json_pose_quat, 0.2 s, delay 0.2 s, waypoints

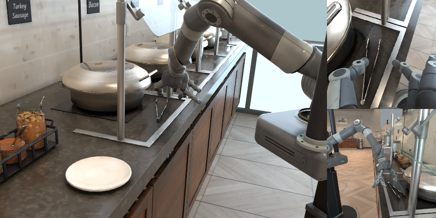R 726 152 90, 59 -22 -77, -41 -91 -5, 64, tips 0 -48 176, 30 123 158, 0 40 178, -30 123 158. Camera -601 861 574, 84 -42 -35, -44 -90 5
{"arm": {"position": [0.726, 0.152, 0.090], "rotation": [0.046, 0.919, -0.206, 0.334], "gripper": 0.064, "thumb": [0.000, -0.048, 0.176], "index": [0.030, 0.123, 0.158], "middle": [0.000, 0.040, 0.178], "ring": [-0.030, 0.123, 0.158]}}

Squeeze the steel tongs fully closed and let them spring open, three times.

{"arm": {"position": [0.735, 0.201, 0.054], "rotation": [0.081, 0.916, -0.238, 0.312], "gripper": 0.059, "thumb": [0.000, -0.042, 0.176], "index": [0.030, 0.125, 0.157], "middle": [0.000, 0.039, 0.178], "ring": [-0.030, 0.125, 0.157]}}
